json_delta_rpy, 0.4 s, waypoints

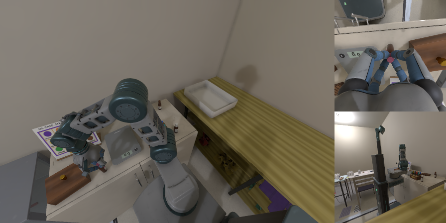R 404 258 94, 0 0 -100, 81 58 0, 14, tips 0 -16 158, 16 0 158, 0 17 158, -17 0 158. Base. Camera 5 115 710, 56 -42 -71, -60 -80 0

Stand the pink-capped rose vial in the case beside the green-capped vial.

{"arm": {"position": {"x": -1.3, "y": -22.8, "z": 44.3}, "grip": 0.00, "thumb": {"thumb_x": 0.0, "thumb_y": 27.0, "thumb_z": -19.0}, "index": {"index_x": -39.2, "index_y": 0.0, "index_z": -30.9}, "middle": {"middle_x": 0.0, "middle_y": -39.0, "middle_z": -30.0}, "ring": {"ring_x": 38.9, "ring_y": 0.0, "ring_z": -30.7}}, "base": {"forward": 0.1, "left": 0.0, "turn_left": 0.0}}
